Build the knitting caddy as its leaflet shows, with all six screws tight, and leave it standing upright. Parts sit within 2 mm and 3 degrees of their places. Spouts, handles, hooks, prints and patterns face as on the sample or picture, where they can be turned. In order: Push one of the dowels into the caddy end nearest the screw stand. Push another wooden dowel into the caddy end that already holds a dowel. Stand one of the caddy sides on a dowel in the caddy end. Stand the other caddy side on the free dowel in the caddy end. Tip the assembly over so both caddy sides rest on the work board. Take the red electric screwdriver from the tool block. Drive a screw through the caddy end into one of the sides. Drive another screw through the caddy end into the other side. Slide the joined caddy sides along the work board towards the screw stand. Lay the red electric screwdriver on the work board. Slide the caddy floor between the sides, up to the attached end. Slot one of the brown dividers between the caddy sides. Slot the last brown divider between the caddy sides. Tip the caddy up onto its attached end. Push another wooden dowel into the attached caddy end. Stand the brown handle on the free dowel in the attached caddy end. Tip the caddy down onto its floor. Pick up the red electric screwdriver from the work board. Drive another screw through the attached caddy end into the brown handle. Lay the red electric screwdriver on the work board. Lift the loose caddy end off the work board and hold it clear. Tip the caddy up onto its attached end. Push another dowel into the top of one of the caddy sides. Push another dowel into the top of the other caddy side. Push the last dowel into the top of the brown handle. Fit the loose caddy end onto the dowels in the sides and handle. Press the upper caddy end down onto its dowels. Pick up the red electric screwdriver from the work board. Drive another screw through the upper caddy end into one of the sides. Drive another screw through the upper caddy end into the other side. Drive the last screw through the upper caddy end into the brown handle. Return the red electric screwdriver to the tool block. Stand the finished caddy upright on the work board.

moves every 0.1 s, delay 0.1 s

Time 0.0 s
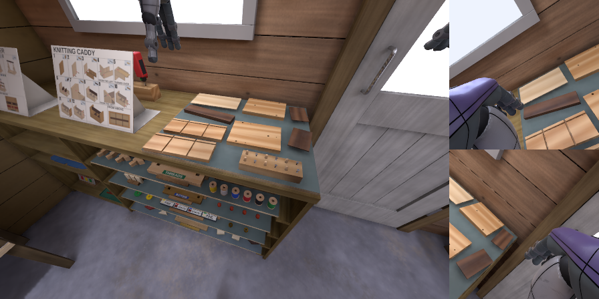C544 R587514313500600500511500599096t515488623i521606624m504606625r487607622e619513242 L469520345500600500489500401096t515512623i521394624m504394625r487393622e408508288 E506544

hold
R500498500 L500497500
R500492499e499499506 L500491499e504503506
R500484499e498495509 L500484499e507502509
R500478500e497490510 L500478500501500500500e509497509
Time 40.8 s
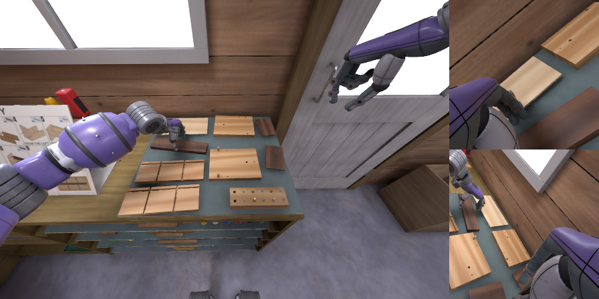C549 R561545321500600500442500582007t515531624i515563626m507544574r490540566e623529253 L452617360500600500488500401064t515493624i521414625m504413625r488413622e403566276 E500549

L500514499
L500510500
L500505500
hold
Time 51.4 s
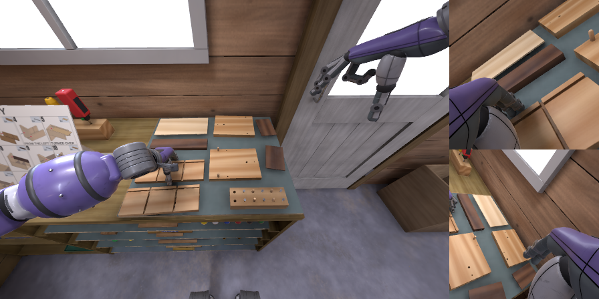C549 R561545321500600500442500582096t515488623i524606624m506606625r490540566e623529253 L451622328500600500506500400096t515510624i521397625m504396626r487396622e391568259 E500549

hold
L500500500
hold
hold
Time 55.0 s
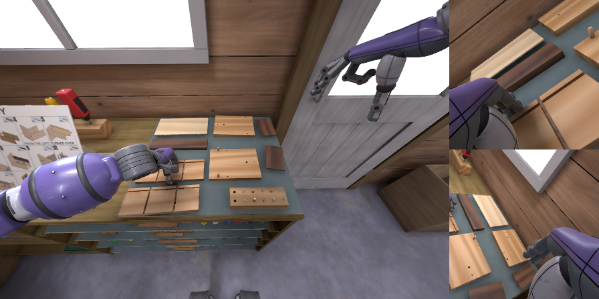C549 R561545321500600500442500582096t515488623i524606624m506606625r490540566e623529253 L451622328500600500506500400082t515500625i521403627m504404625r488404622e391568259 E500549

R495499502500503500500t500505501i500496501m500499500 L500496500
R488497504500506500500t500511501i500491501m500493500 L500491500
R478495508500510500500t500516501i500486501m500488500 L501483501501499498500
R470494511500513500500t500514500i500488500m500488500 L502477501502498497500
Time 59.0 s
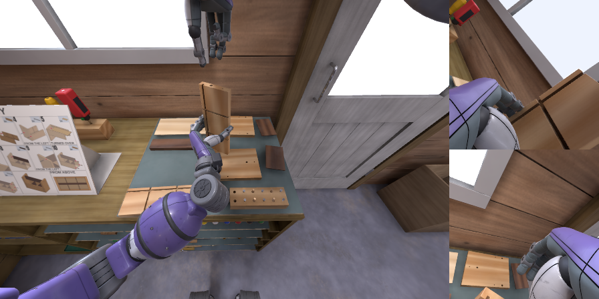C549 R492534345500600500548500588040t515520624i524574626m506575625r490540566e550496296 L493578342548500588588500452082t515500625i521403627m503403625r487403622e434604251 E500549

R500532500500501500500 L500500500
R500534500
R500532500e503512505
R500528500
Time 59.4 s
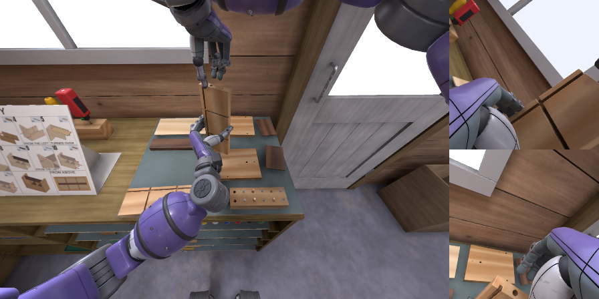C549 R492548345500600500548500587040t515520624i524574626m506575625r490540566e551502299 L493578342548500588588500452082t515500625i521403627m503403625r487403622e434604251 E500549

R500523500
R500517500
R500511500
R500505500
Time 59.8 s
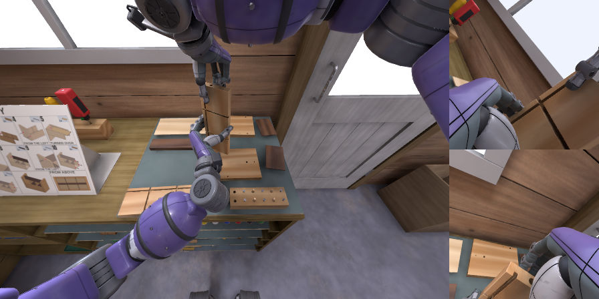C549 R492555345500600500548500587040t515520624i524574626m506575625r490540566e552506300 L493578342548500588588500452082t515500625i521403627m503403625r487403622e434604251 E500549

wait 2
Rt500502500i500497500m500497500
Rt500505500i500494500m500495500
Rm500495500
Rt500504500i500494500m500495500
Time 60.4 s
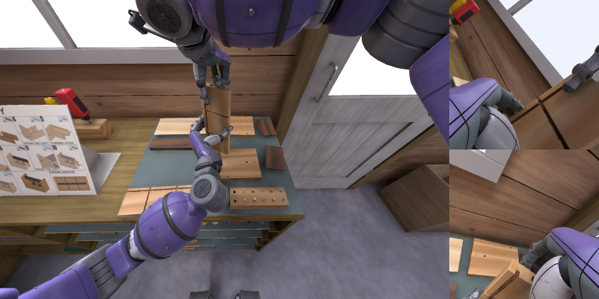C549 R492556345500600500548500587033t515522624i524570626m506571625r490540566e552506300 L493578342548500588588500452082t515500625i521403627m503403625r487403622e434604251 E500549

Rt500504500i500494500m500495500
Rt500504500i500494500m500495500
Rt500504500i500494500m500495500
Rt500504500i500494500m500495500
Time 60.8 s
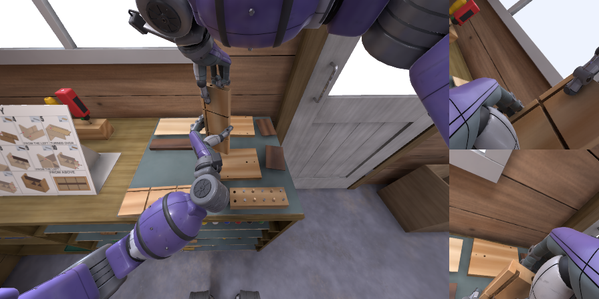C549 R492556345500600500548500587022t515527624i524563626m506565625r490540566e552506300 L493578342548500588588500452082t515500625i521403627m503403625r487403622e434604251 E500549

Rt500504500i500494500m500495500
Rt500504500i500494500m500495500
Rt500505500i500498500m500495500
Rt499500500i500499499m500495500
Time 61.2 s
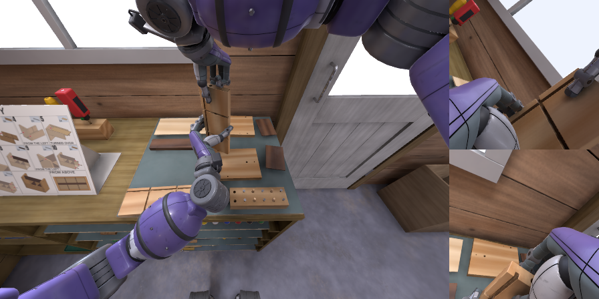C549 R492556345500600500548500587014t515530625i524558626m506559626r490540566e552506300 L493578342548500588588500452082t515500625i521403626m503403625r487403622e434604251 E500549

Rt500503499i499496498m500499499
Rt501516495i498489496m500493496r500500499
Rt503531488i497484494m500488493r500500497
Rt505539482i496479492m499483491
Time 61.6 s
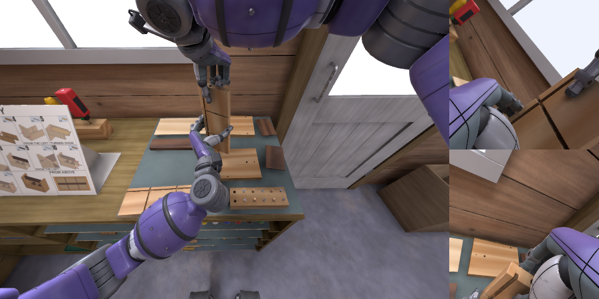C549 R492556345500600500548500587011t515531624i524557626m506557625r490540565e552506300 L493578342548500588588500452082t515500625i521403626m503403625r487403622e434604251 E500549

Rr500500497
Ri497479490r500500497
Ri502478490
Rr500500497
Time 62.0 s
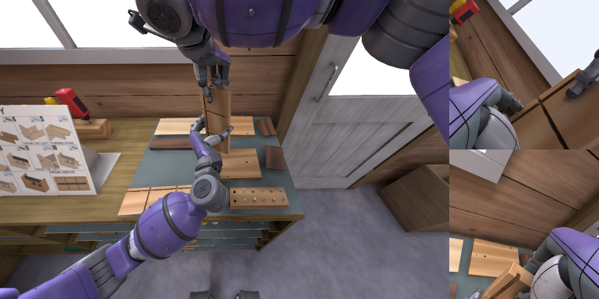C549 R492556345500600500548500588009t515532624i523557626m505557625r490540561e552506300 L493578342548500588588501452082t515500625i521403626m503403625r487403622e434604251 E500549

Rt505537482i497479491r500501497
hold
Rt504537482i496480491r500501497
hold
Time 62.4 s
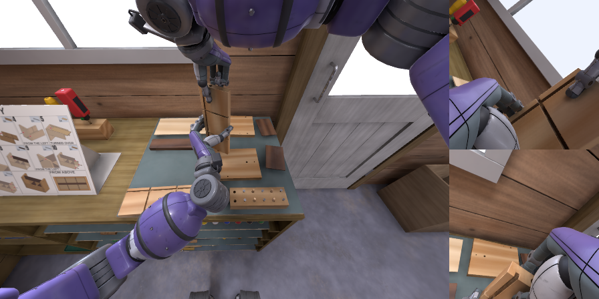C549 R492556345500600500548500588009t514532624i520557626m505557625r490541558e552506300 L493578342548500588588500452082t515500625i521403627m503403625r487403622e434604251 E500549

Ri500478490r500501498
hold
hold
hold
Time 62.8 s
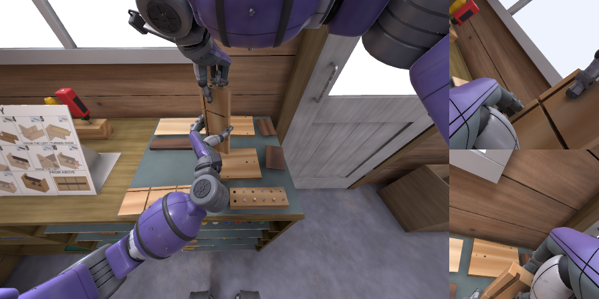C549 R492556345500600500548500588009t514532624i520557626m505557625r490542556e552506300 L493578342548500588588501452082t515500625i521403627m503403625r487403622e434604251 E500549

hold
hold
Rt504536482r500501500
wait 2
L500500500t500479500i500508501m501507500r500503500
Lt499500500i500501500m500501500r500500501
Lt500501500i500499500m500499500r500499500
Lt500501500i500498500m500498500r500498500
Lt500501501i500498500m500498500r500498500
Lt500501500i500498499m500497500r500497500
Lt501508499i500497499m500493500r500493500
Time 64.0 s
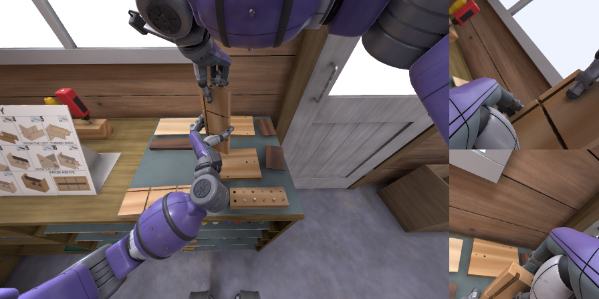C549 R492556345500600500548500588009t514532624i520557626m505557625r490543556e552506300 L493578342548500588588500452089t514504625i521399626m503401625r487401622e434604251 E500549

Lt501509498i500495499
Rt503536483 Li500493498r500495499
Lt500502500i500496499
hold
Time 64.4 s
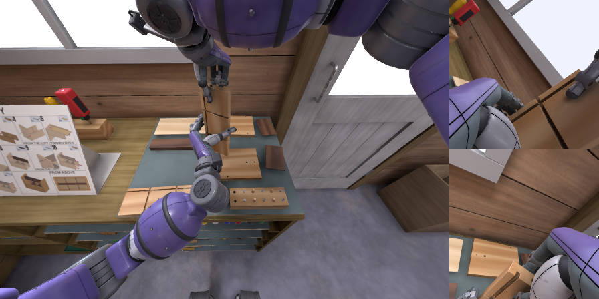C549 R492556345500600500548500587009t514532624i520557626m505557625r490543556e552506300 L493578342548500588588500452096t515513623i521395624m503394625r487394622e434604251 E500549

hold
hold
hold
hold
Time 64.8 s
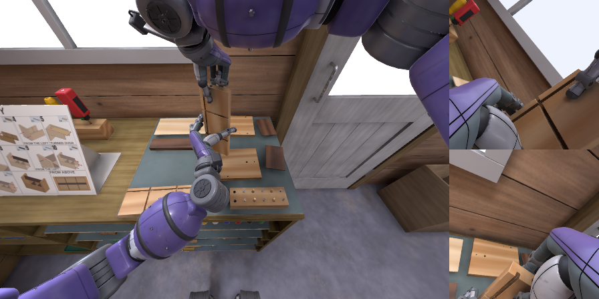C549 R492556345500600500548500587009t514532624i520557626m505557625r490543556e552506300 L493578342548500588588500452096t515512623i521396625m503394625r487394621e434604251 E500549

hold
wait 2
L498500496
L495500491
L493500488
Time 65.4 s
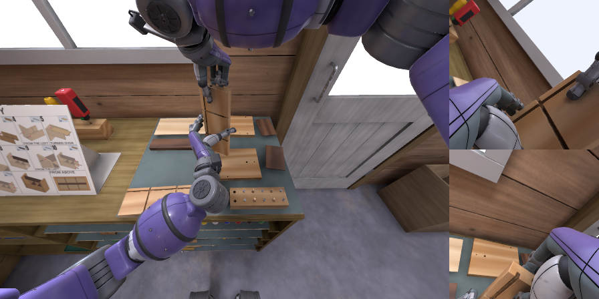C549 R492556345500600500548500587009t514532624i520557626m505557625r490543556e552506300 L492578340548500588588500452096t515512623i521396625m503394625r487394621e433605249 E500549

L493500488
Rt502536483 L495500491
hold
hold
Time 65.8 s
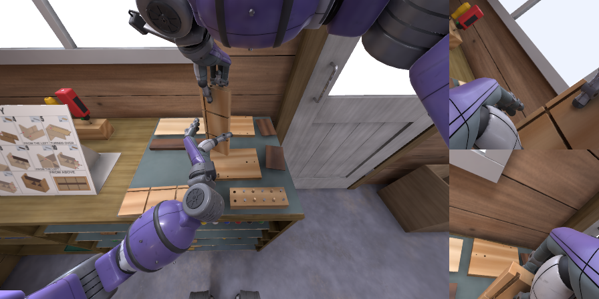C549 R492556345500600500548500587009t513532624i520557626m505557625r490543556e552506300 L490578336548500588588500452096t515512623i521396625m503394625r487393621e431605246 E500549

hold
Rt500519495i501493497m500486492
Rt500521494i501492497
hold
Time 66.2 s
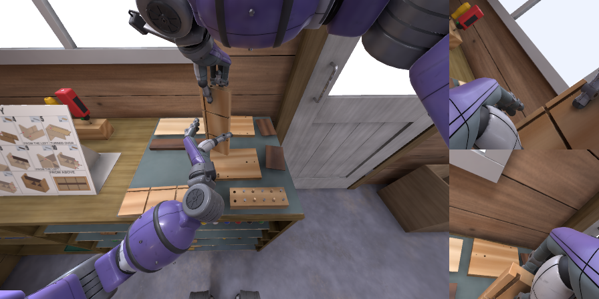C549 R492556345500600500548500587010t513531625i521557626m504557625r490543556e552506300 L490578336548500588588500452096t515512623i521396625m503394625r487393621e431605246 E500549

Rt500522494i500493497m501487493
hold
hold
Rt500521494
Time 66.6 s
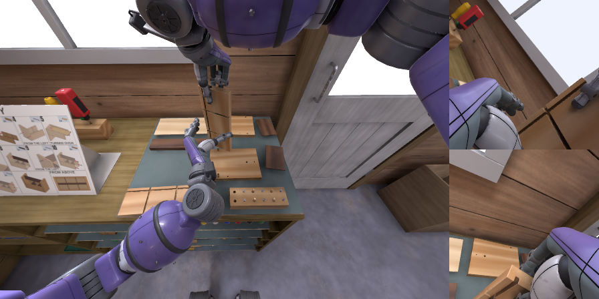C549 R492556345500600500548500587011t513531626i522557625m505557625r490543556e552506300 L490578336548500588588500452096t515512623i521396625m503394625r487393621e431605246 E500549

hold
hold
R501500501500498500500 L496500495
R501499503499495500500 L493499490500501501500
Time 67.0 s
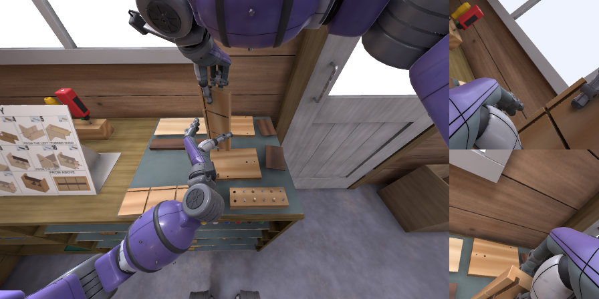C549 R492556345500600500547500588011t513531626i522557625m505557625r490543556e552506300 L490578336548500588588500452096t515512623i521396625m503394625r487393621e430605246 E500549

R501499505498491500500 L489499489499503504500e479493495
R501498507498488500500 L487498491498506507500
R501498508498485500500 L486497498498508511500
R502498508497484500500 L487497505497510513500
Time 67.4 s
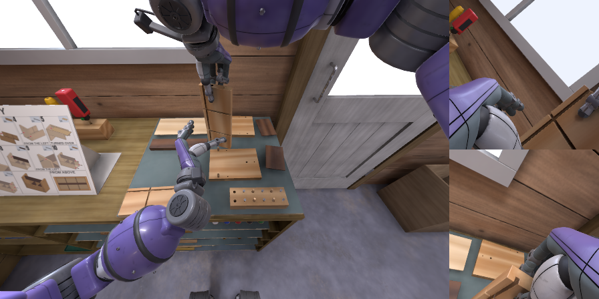C549 R492556348501600497532503595011t513531626i522557625m505557625r490543556e556507300 L485578332555508583583508445096t515512623i521396625m503394625r487393621e419601244 E500549

R502498509497484500500 L487497509497511514500
R502499509497484500500 L486498512497511514500
R501501508497485500500e508504500 L485497513497511514500
R501504507498488500500e507502499 L484495512497510514500
